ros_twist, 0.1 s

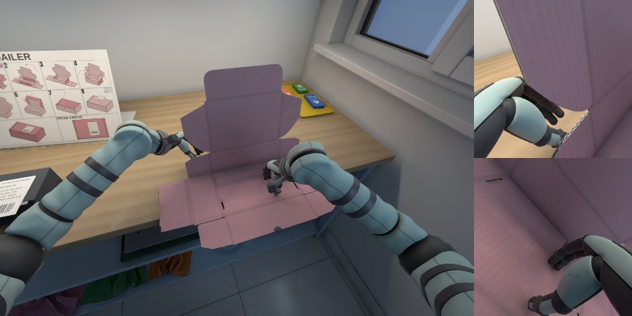R 527 -167 816, -5 -1 -100, 98 19 -5, 51, tips 13 7 104, 18 70 106, 4 70 105. L 636 47 860, -9 -61 -79, -99 14 0, 17, tips 8 -19 106, 18 -49 106, 4 -48 106. Base. Head -7 33. Camera 194 -10 1285, 69 -10 -72, -12 -99 3

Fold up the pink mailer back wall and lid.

right_twist: {linear: {x: 0.000, y: 0.000, z: 0.000}, angular: {x: 0.00, y: 0.00, z: 0.00}}
right_gripper: {position: 0.055}
right_thumb: {thumb_x: 0.000, thumb_y: 0.000, thumb_z: 0.000}
right_index: {index_x: 0.000, index_y: 0.000, index_z: 0.000}
right_middle: {middle_x: -0.001, middle_y: 0.011, middle_z: -0.002}
left_twist: {linear: {x: -0.019, y: 0.099, z: -0.085}, angular: {x: 0.41, y: -0.02, z: 0.29}}
left_gripper: {position: 0.007}
left_thumb: {thumb_x: 0.007, thumb_y: -0.027, thumb_z: -0.012}
left_index: {index_x: 0.000, index_y: 0.000, index_z: 0.000}
left_middle: {middle_x: 0.000, middle_y: 0.000, middle_z: 0.000}
cmd_vel: {linear: {x: 0.000, y: 0.000}, angular: {z: 0.00}}
head: {pan: 0.00, tilt: 0.00}
